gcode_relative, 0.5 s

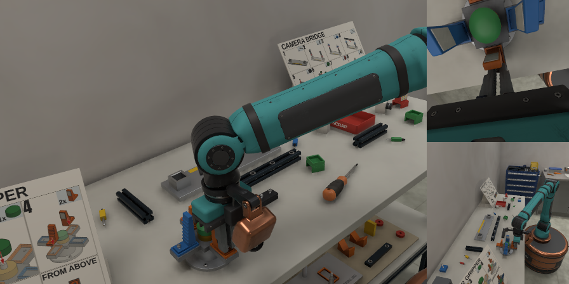R 380 623 77, 0 0 -100, 3 -100 0, 8. Camera -116 944 620, 75 -47 -47, -57 -81 -9

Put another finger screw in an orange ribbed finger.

G91 G1 X0.2 Y-0.1 Z-2.1 A0.0 B0.0 C0.0 S0.0
